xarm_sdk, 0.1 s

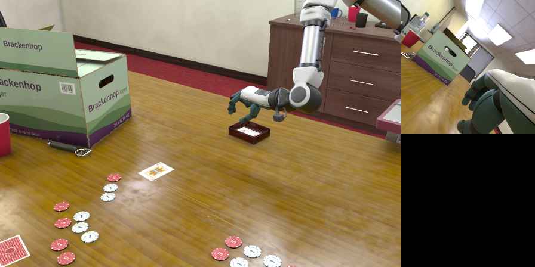R 617 -606 116, -7 -59 -81, 8 -81 58, 26, tips 15 26 124, 24 67 125, 6 67 126, -10 40 66. Camera 1615 64 637, -69 -57 -44, -63 78 -1
arm.set_servo_cartesian([616.6, -605.6, 115.9, 144.1, 5.9, 1.3])
arm.set_gripper_position(230)
arm.move_thumb(15.0, 26.4, 124.4)
arm.move_index(24.1, 67.5, 125.3)
arm.move_middle(6.5, 67.4, 125.6)
arm.move_ring(-10.0, 40.4, 66.2)

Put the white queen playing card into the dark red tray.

arm.set_servo_cartesian([665.2, -622.6, 114.6, 143.7, 4.3, 10.1])
arm.move_thumb(15.0, 26.3, 124.5)
arm.move_index(24.3, 67.6, 125.5)
arm.move_middle(6.4, 67.3, 125.5)
arm.move_ring(-10.0, 40.3, 66.0)
